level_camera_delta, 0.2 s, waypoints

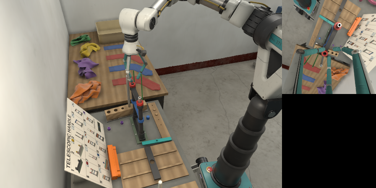R -48 580 803, 0 100 -1, -98 0 -19, 32, tips 0 -23 199, 19 11 199, -19 11 199. Base. Camera 951, -1 65 76, 100 2 0

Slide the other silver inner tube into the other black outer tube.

R470500600500508501501t500500500i500500500m500500500 B500500500
